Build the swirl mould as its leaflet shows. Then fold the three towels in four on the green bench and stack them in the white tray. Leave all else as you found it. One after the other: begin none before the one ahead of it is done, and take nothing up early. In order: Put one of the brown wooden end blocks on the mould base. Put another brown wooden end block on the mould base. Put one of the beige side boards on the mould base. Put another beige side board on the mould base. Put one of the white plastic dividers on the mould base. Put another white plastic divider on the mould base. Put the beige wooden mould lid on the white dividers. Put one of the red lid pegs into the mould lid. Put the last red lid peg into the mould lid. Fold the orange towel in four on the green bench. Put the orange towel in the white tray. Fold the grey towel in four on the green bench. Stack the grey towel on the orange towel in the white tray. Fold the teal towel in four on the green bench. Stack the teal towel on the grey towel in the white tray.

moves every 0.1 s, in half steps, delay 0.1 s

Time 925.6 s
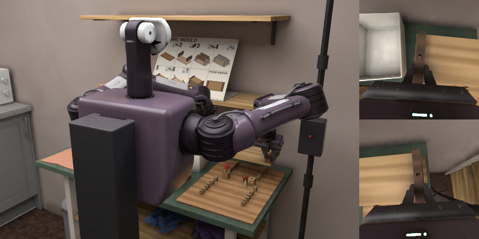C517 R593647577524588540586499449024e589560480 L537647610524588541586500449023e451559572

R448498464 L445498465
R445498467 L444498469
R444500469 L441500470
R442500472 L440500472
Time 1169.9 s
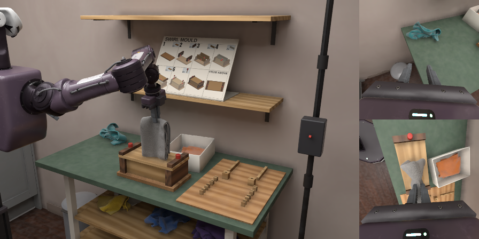C517 R474612594508598519555480581009e460547508 L332637687559571539555500417039e229571621

hold
R503506503
R509514510
R515522520
R519528526500500500500
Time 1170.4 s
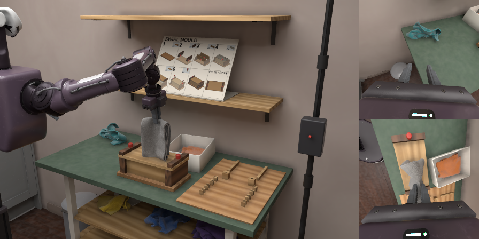C517 R475613595508598519555480581009e460546509 L332637687559571539555500417039e229571621

R521530527
R521528527502502501500
R521526527503502499500e507506534
R523524528503500497500e508510532
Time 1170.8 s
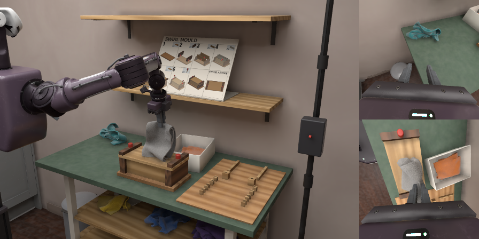C517 R480620602507598519556480580009e460545516 L332637688559571539555500417039e229571621

R524526526e507512529
R526526526505498498500e508518527
R526526525506496496500e507520525
R526524525e507522525
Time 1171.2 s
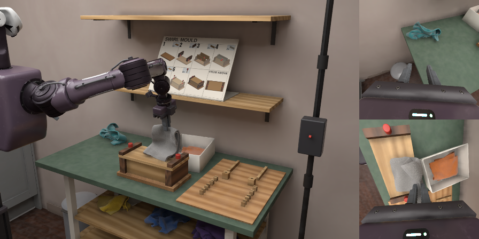C517 R485626607508598521556479580009e462548522 L332637687559571539555500417039e229570621

R526524525505498498500e505516528
R526526525506496496500
R526524525507496494500
R526524525507496494500
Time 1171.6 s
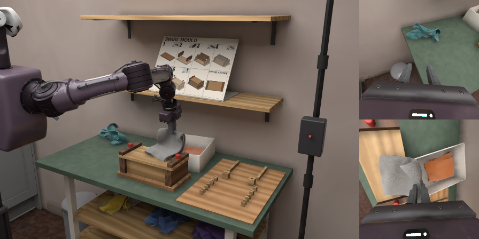C517 R491632614509597524554475580009e463552527 L332637687559571539555500417039e229570621

R528524525507494494500
R528524525509492495500
R526524525510492493500
R526524525510492493500
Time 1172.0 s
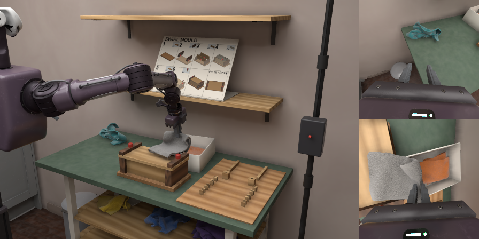C517 R498639621512595530549468581009e464554532 L332637688559571539555500417039e229570621

R526524526510494493500
R523524528510494493500
R519524530508492491500
R519524532508490491500
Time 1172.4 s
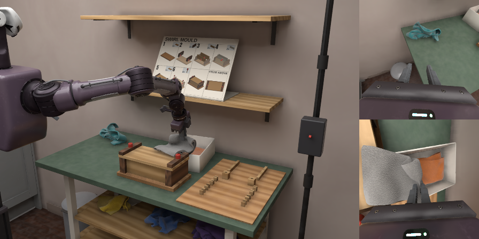C517 R504645627514592537543461581009e464557536 L332637687559571539555500417039e229570621

R519524532508490492500
R519522532508492492500
R515518531510494493500
R511512529510496493500
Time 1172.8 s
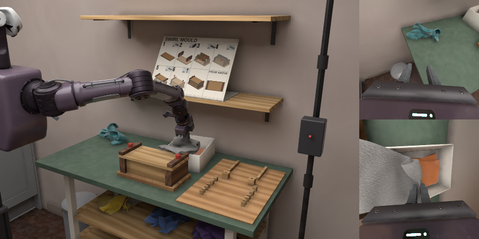C517 R508650634517589542536455582009e463561542 L332637687559571539555500417039e229570621

R508506521507498494500
R503504512506498496500
R500500504
hold
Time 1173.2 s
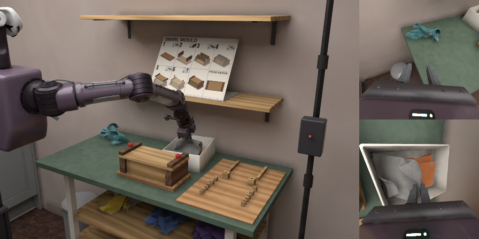C517 R511653640519586547532449580009e463564545 L332637688559571539555500417039e229570621

hold
hold
R502502505503500499500
R503504512
R505506518505500498500
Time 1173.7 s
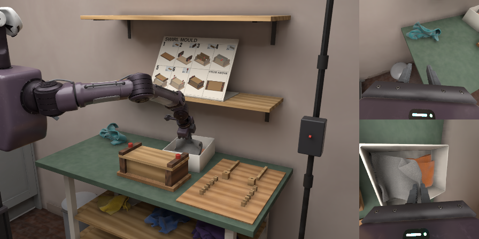C517 R511653641519585549532447579009e463565545 L332637687559571539555500417039e229570621

R507508523509500495500
R507512523509500495500
R507510525509500495500
R509510524509500495500
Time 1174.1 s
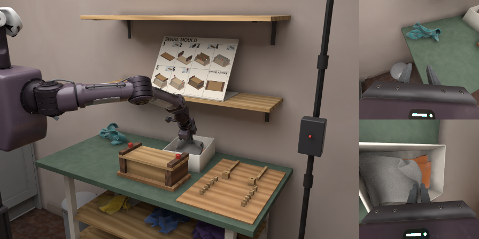C517 R512655646521583552531444577008e462568549 L332637688559571539555500417039e229570621

R509510524510500498500
R507510523510500498500
R508512521509500495500
R508514521509500495500
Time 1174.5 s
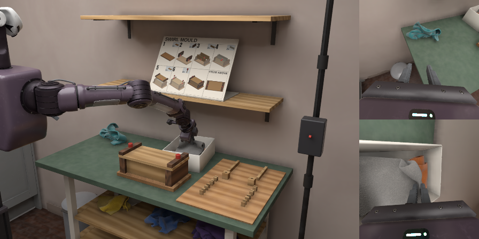C517 R515659652523579558530438573008e460572553 L332637688559571539555500417039e229570621

R506514520509500495500
R505514518509500495500
R505512513508500497500
R502510510505500498500
